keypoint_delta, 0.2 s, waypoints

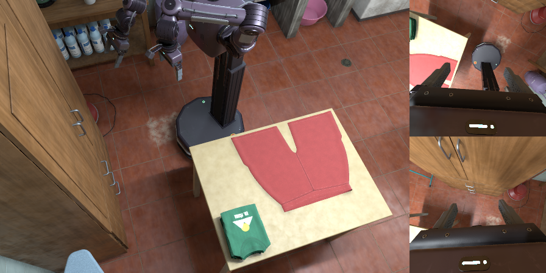R -379 1215 1017, -42 87 -27, -56 -1 83, 84. L -103 1102 880, 0 100 0, -59 0 80, 110. Base. Camera 2505, 3 89 46, 100 -3 0

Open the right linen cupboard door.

R505537478472481489479481482 L500500500 B500500500
